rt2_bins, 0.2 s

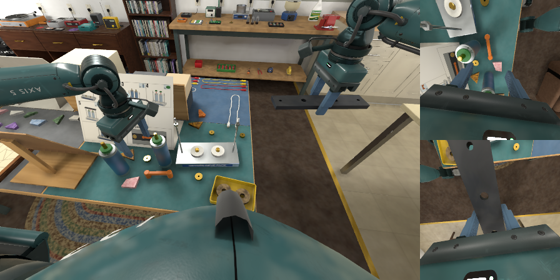R 507 -246 1104, 0 -1 -100, 99 11 0, 47. L 397 251 1010, 1 -1 -100, -96 26 -1, 72. Base. Head 6 49. Camera 107 8 1379, 66 7 -75, 10 -99 0

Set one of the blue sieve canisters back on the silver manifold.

0 128 128 128 128 128 128 172 126 163 131 127 127 155 89 128 128 128 128 128
